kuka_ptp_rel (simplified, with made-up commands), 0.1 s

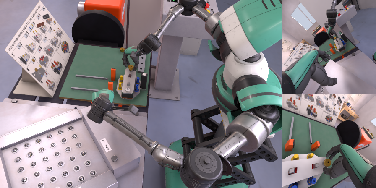R joints 111 61 -107 124 54 -91 106, 490 -244 89, 0 0 -100, 76 -65 0, 33, tips 15 22 124, 24 70 126, 6 70 125, -10 40 61, -21 39 56. L joints 99 47 -84 81 130 -68 -60, 561 117 178, 1 -21 -98, -4 98 -21, 67, tips 15 -6 125, 24 -88 126, 6 -88 125, -10 -40 66, -21 -39 59. Torso joints 201. Base. Camera 480 752 951, -4 -68 -73, -100 -2 7

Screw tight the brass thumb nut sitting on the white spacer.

R: PTP_REL {A1 0.08, A2 1.99, A3 -0.04, A4 1.07, A5 -1.00, A6 3.03, A7 -4.64}
R: GRIP(31.4)
R: SET_little({little_x -0.3, little_y -0.1, little_z 1.4})
L: PTP_REL {A1 0.03, A2 0.02, A3 -0.01, A4 0.10, A5 -0.03, A6 0.04, A7 0.07}
L: GRIP(67.6)
